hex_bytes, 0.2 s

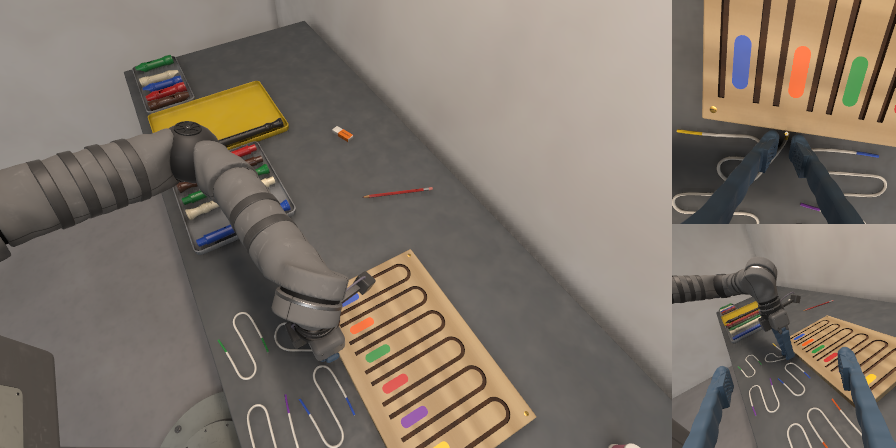R 3 461 -115, -8 27 96, 99 14 4, 124. L -39 645 159, 0 100 0, 46 -1 -89, 14. Camera 667, -2 83 55, 100 2 0

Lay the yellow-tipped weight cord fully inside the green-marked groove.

80080080080080080000080B7FD85D800800800E31
